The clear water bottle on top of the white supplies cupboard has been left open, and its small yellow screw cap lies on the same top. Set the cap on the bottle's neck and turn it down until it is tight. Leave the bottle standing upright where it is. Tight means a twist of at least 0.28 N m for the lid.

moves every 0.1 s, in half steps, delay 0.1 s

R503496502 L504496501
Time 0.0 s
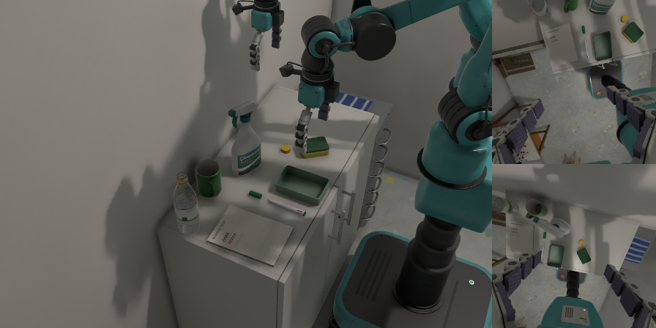C544 R509713575500600500547500588116e615632575 L534705484500600500547500588116e636614498

R504502501 L504502501
R504514501e497520501 L504514501e496516499
R503532499e497538501 L502532501e496534499
R502550501e496554499 L502550501e494550498
R502560501e494560501 L502560501e493554500
R503560502e494558501 L503560502e494554498
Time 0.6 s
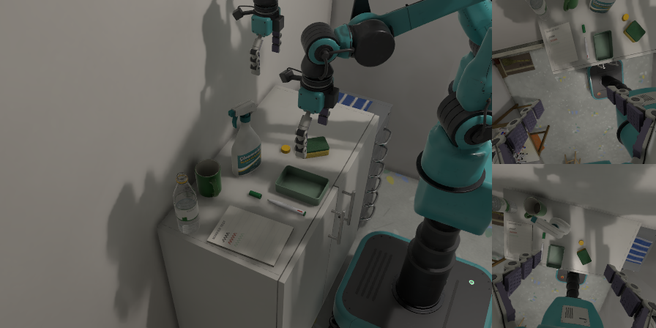C544 R509719575500600500547500588116e615638575 L534711484500600500547500588116e636620497

R503554502e497556501 L504554501e496554499
R504550501e497556501 L504550501e496554499
R504548501e497556501 L504548501e497554501
R503548499e497556501 L503548502e498554499
R502538501e499554502 L503538502e500554500
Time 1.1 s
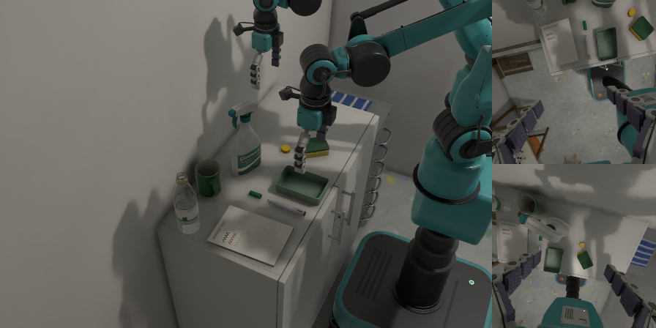C544 R510732575500600500547500588116e615649575 L534724484500600500547500588116e636631497

R502524501e499540502 L503522502e500540500
L503508499
hold
R504498501
hold
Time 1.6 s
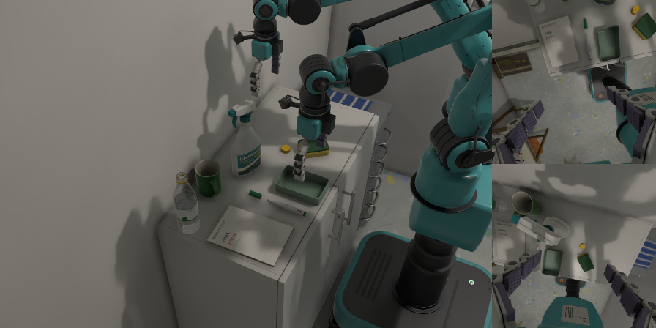C544 R510735575500600500547500588116e615654575 L534727484500600500547500588116e636636497

hold
hold
R505494503 L503506517501498503500
R507490507500500500493 L502516533499496504491
R510482514 L500536565502490508500
R513476521500500500488 L497552592502486511484
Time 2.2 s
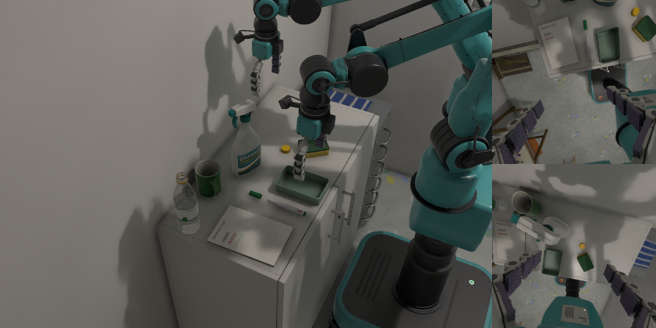C544 R510734576500600500547500588108e616654575 L534730488498600500545501589113e637636497

R515472524 L496566615504484512500
R517470526500500500495 L496574625504482512494
R517468526 L496576629504482515500
R517468526500500500495 L496578632504480515494
R516468527 L496576632506480516500
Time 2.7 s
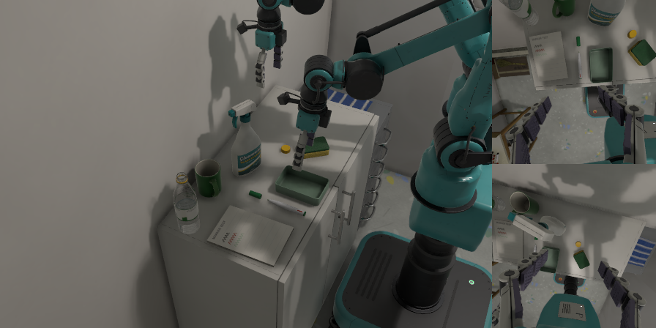C544 R513729581500600500547500588092e619651577 L532745512489599500533503594086e631636496

R516468527500500500495 L496576632506480516494
R516468527 L496576632507480514500
R517468526500500500497 L496578632506482513493
R516470523 L496578632506482513500
R514474522 L496578632504482515494
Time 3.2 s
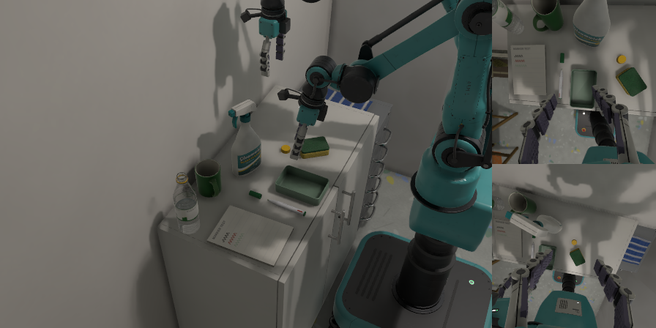C544 R516722587500600500547500588084e622650578 L531764542478597501518503598069e614637503

R512480518 L496576632504480515500
R509484511 L496576632506480513494
L494576631506480513500
R503494502500500500497 L496576629506482513495
L495572619506484513500
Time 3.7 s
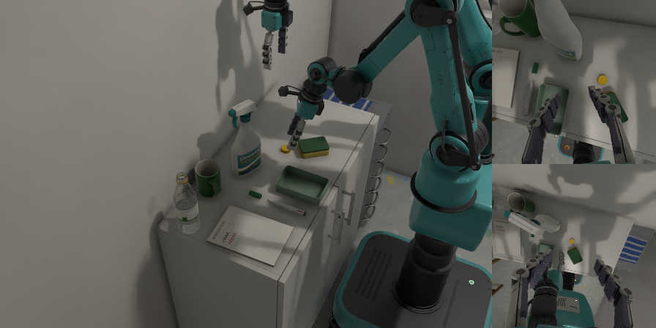C544 R517720589500600500547500588081e623649579 L529780569467595499503502600054e597646523

L497564606504486512500
L499546581503488509500
L501530556
L502514530503496502500
L501506513502498501497
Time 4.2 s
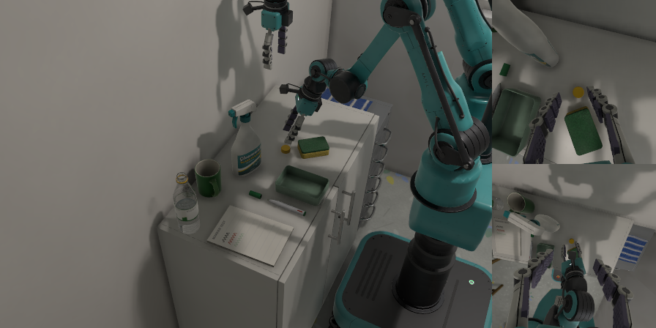C544 R517720589500600500547500588081e623649579 L528789583463593498497501600054e592655538

hold
hold
hold
R503496499
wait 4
R504494498 L503494499
R506494499
hold
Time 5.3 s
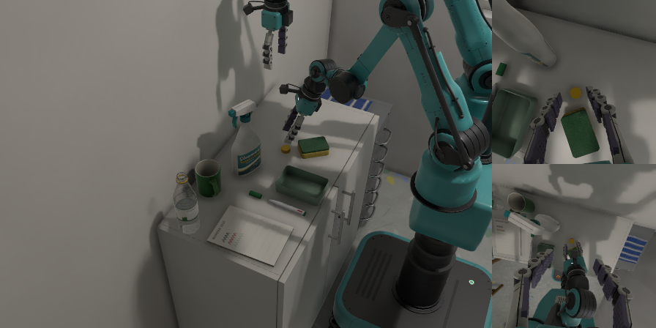C544 R517720589501600500547500588081e623649579 L528789583462593498496500600051e592655538

hold
L503496499
hold
hold
L500508500
L498522499500500500497
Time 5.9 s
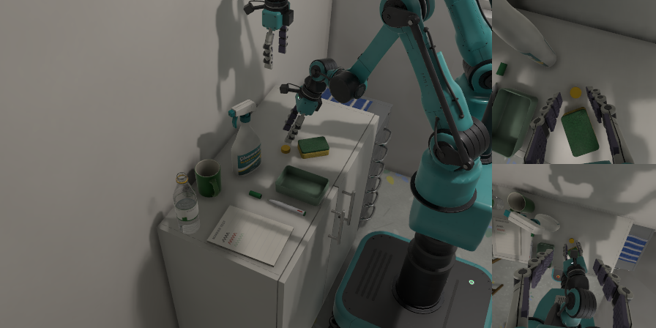C544 R517720589500600500547500588081e624648579 L529789583462593498496500600051e592655538

L496542499
L493556500
L493560500
L496556499
L498542499
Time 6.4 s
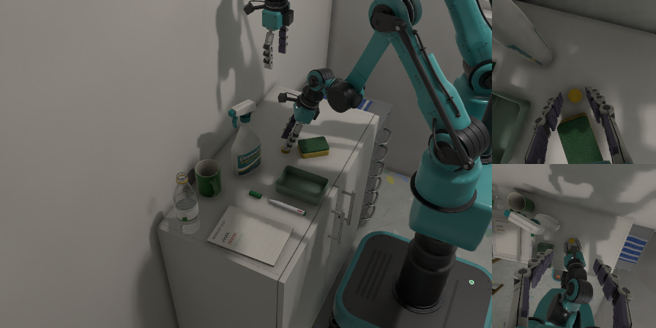C544 R517720589500600500547500588081e624648579 L527800583462593498496500600048e586663544

L501528498
L503514499500500500497
hold
hold
L503498499500500500460
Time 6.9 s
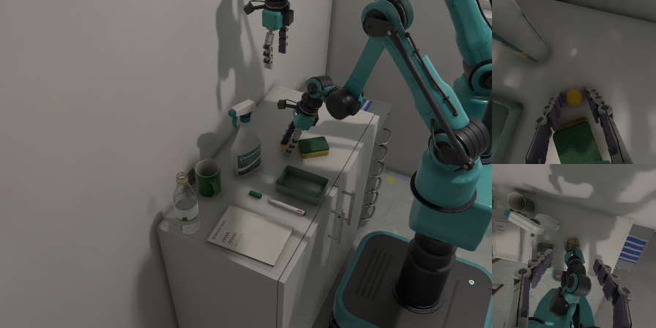C544 R517720589501600500547500588081e624648579 L527804583462593498496500600042e584666547

L501496498500500500460
L501496498500500500466
hold
hold
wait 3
L502480501
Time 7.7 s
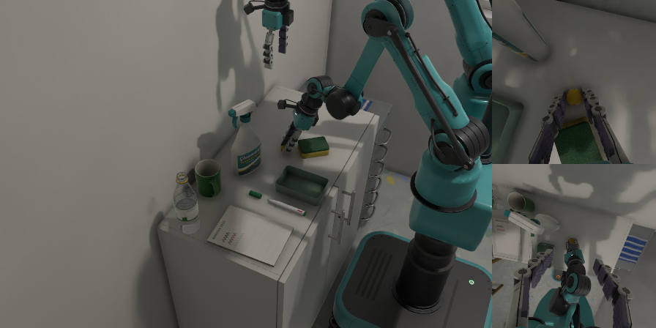C544 R517720589501600500547500588081e624648579 L527804583462593498496500600031e584666546

L501462496
L494432472500492500500
L487412443500484500500
L477408408502472501500
L467416384502466501500
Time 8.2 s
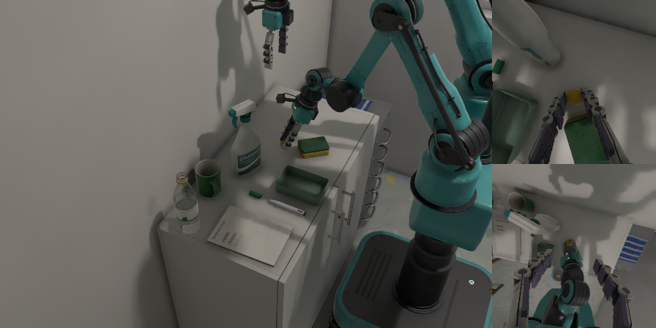C544 R517720589501600500547500588081e624648579 L525791576463593496489500599031e588656537

L453426372499462502500
L441430372499460502500
L430430379499460502500
L420428386499462502500
L408428396499464502500
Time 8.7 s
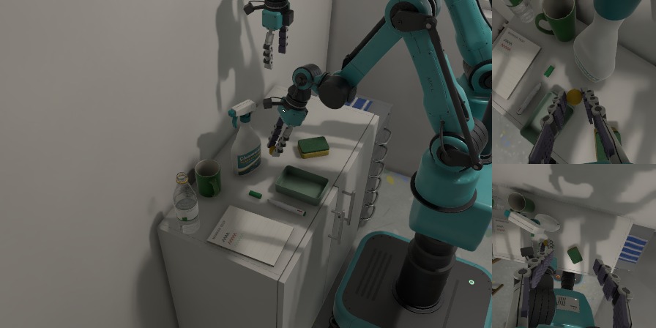C544 R517720589500600500547500588081e624648579 L511775548466593486460500592031e591647521

R502498497501500503500 L398426403499466502500
R503504485502496508500 L394426410499468502500
R506514466502492516500 L389426414498470503500
R511528430503482531500 L390426417498470503500
R514544399506474545500 L390424417498470503500
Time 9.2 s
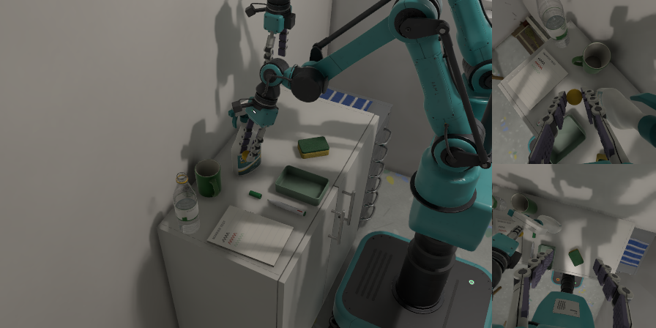C544 R517723582490599501541504591081e629646577 L488761530471593478441500581031e589646513

R514554375507468558500 L390424417499470502500
R512562364507464562500 L390424417499470502500
R501566359507464562500 L390426420499470502500
R488570360506464559500 L393430422498472503500
R469572366506466557500 L406438432498474503500
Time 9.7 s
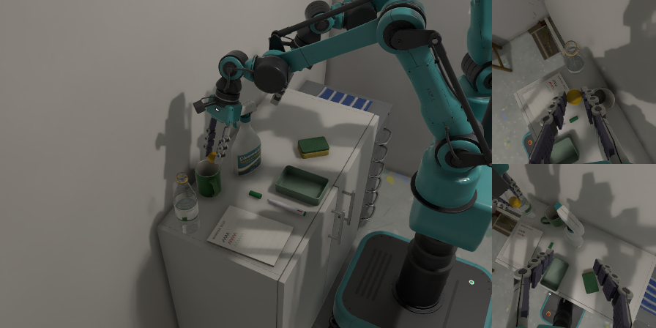C544 R517736557453588500517510598081e644640571 L468748515476593473426501568031e579651508

R451574371505468554500 L421446442498478503500
R433576381505472547500 L443460460501484503500
R416576391504476541500 L463472473499490502500
R402576401503480536500 L482484488
R395576408502482533500 L493490496499498502500
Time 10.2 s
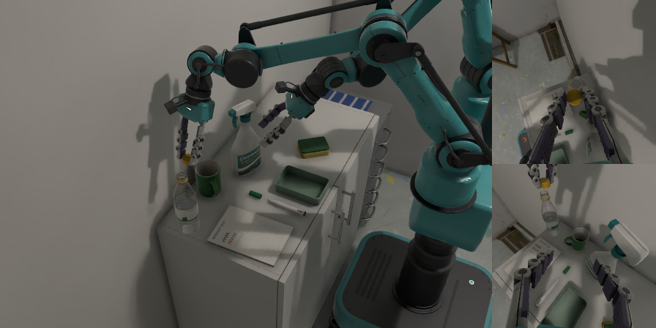C544 R503752533428568491495508600081e627647562 L456740506478593470419500559031e572656507

R390576412503482528500
R388576416503482528500
R390576417503484528500
R392574421504484527500
R405566430503486524500
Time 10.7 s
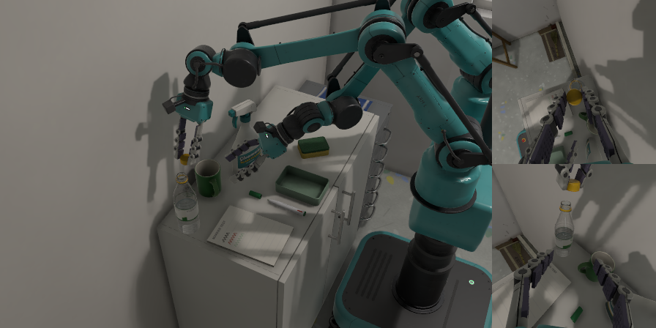C544 R481767515417553483482504598081e605668551 L455740506478593470419500559031e572656507

R421556442503488521500
R443540460502492516500 L504496501
R460526473501494510500
R478514486
hold
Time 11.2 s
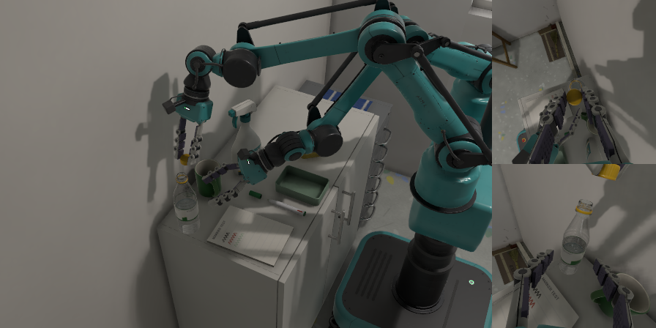C544 R469776506413544478476500597081e596683547 L456740506478593470419500559031e572656507

hold
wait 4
R502496504 L503494502
hold
hold
R502494501 L503496502
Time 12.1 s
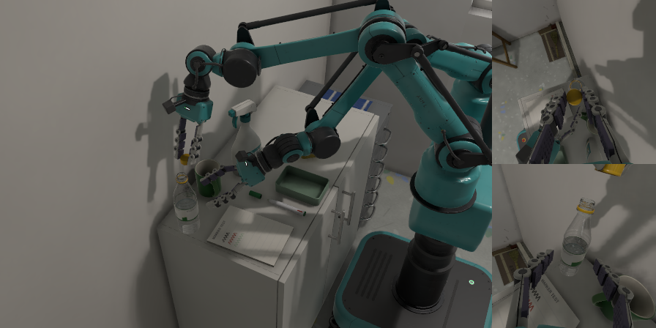C544 R468777506413544478476500597081e596684547 L456740506478593470419500559031e572656507

hold
hold
hold
R491502499 L496504495
R477510494 L489514488
R455522489 L483528479
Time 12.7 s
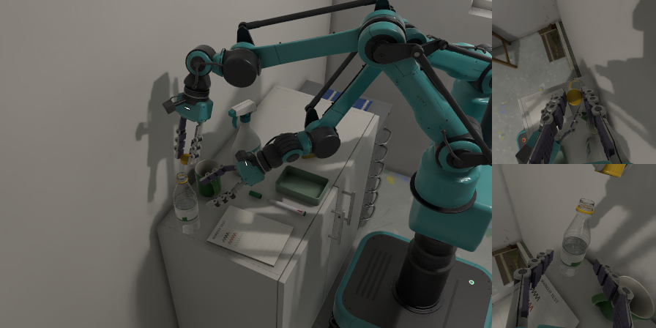C544 R466777506413544478476500597081e595685547 L455741506478593469419500559031e571657507

R441530484500500500496 L479534477
R436530484 L483532482
R442526486 L492524490
R456518490 L499512497
R471512493
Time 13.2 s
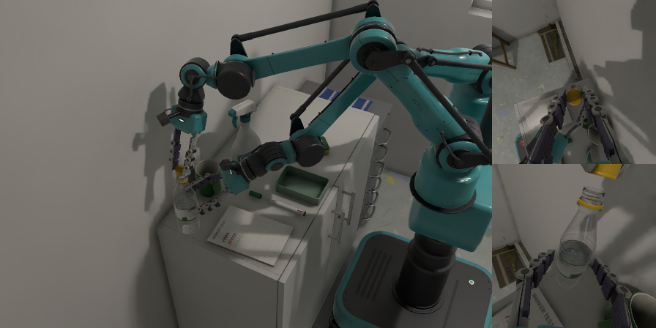C544 R454783502413544478476500597077e590698546 L451748502478593470419500559031e568660506

hold
hold
hold
R502496501499500502485
hold
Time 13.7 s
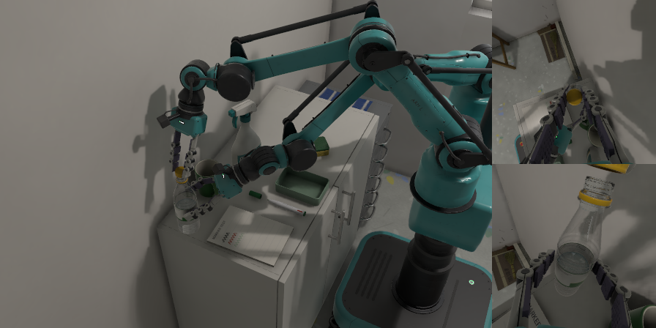C544 R452785502413544478476500597077e589701546 L452748502478593470419500559031e567660506

hold
hold
R503496499500500500497
hold
hold
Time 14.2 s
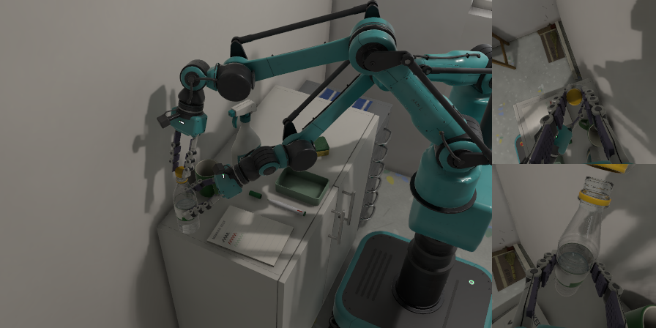C544 R452784502413544478476500597061e589701546 L452748502478593470419500559031e567660506

hold
hold
hold
L504498501
L504502501
L502506501
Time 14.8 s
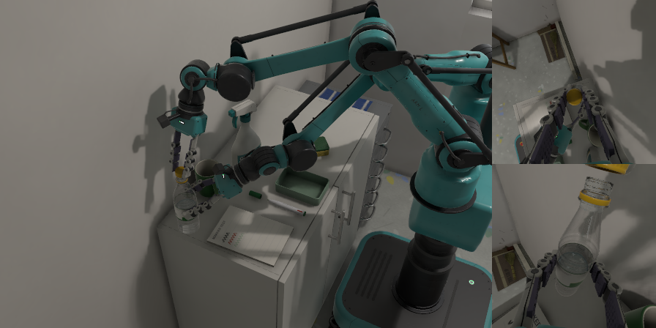C544 R452784502413544478476500597060e589701546 L452748502478593470419500559031e567660506

L502508501
L502508501
L504508501
L503508499
L502508501
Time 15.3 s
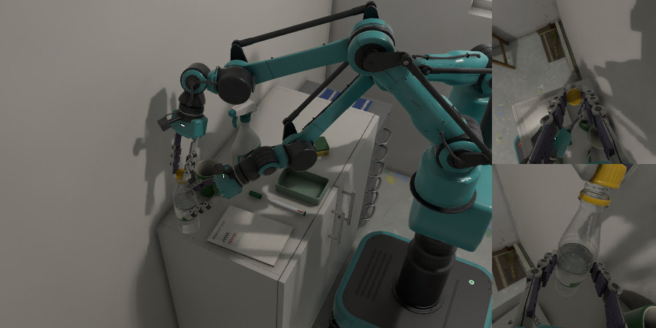C544 R452784502413544478476500597060e589701545 L452751502478593469419500559031e567661506

L502506501
hold
L502496501
hold
hold
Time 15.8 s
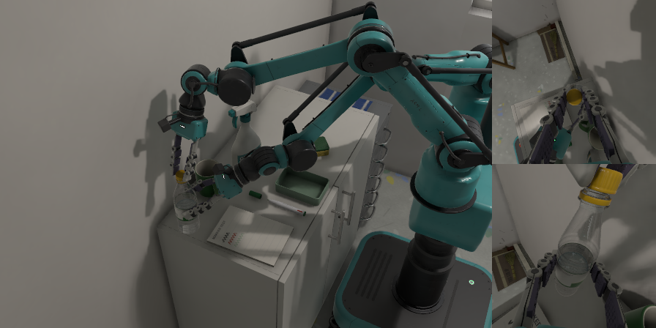C544 R452785502413544478476500597060e589701546 L451751502478593469419500559031e566661506

hold
hold
hold
L503500502
L502504501
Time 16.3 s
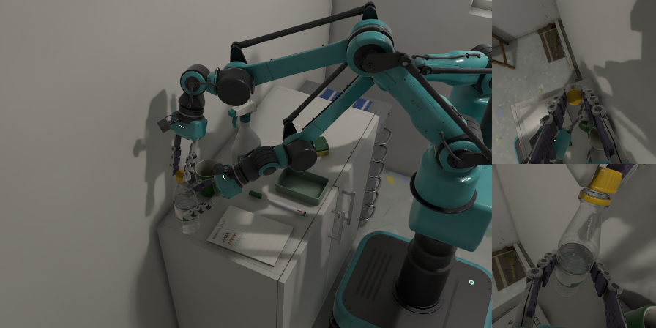C544 R452785502413544478476500597060e589701545 L451751502478593469419500559031e566661506

L502506501
L502496501
hold
hold
hold
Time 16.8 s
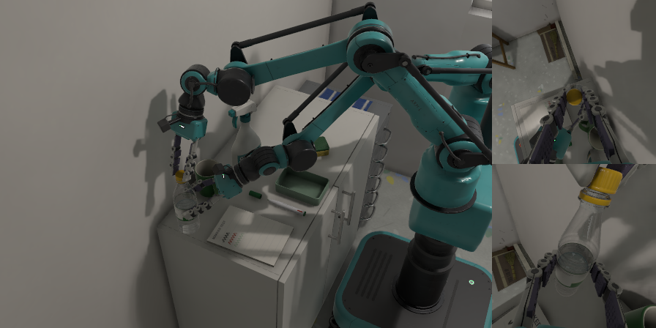C544 R452785502413544478476500597060e589701546 L451751502478593469419500559031e566661506

hold
hold
L504496501500520500500
L504496501500542500500
L504496501500574500500
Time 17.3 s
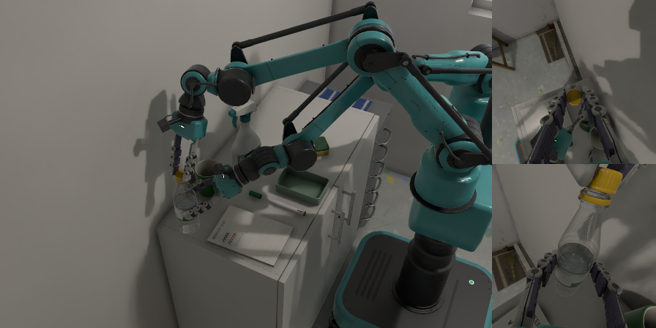C544 R452785502413544478476500597060e589701545 L451751502476593471425500566031e568660505

L506498499500598500500
L504498498500614500500
L504498498500620500500
L503496499500624500500
L501496498500624500500
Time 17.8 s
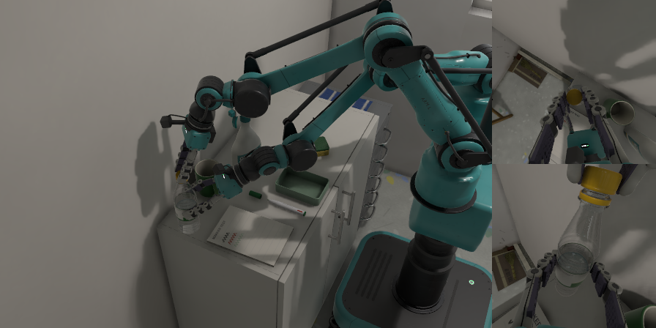C544 R452785502413544478475500597061e589701546 L452751502463593497491500600031e574654499

L501498498500624500500
L501498498500624500500
L502498501500624500500
L502496501500626500500
L502496501500626500500
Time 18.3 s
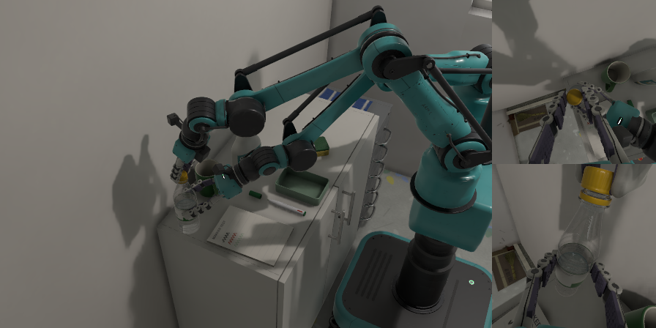C544 R452785502413544478475500597060e589701546 L451751501474593526571500571031e569658492

L500496500500622500500
L502496501500606500500
L503496499500582500500
L504496501499552502500
hold
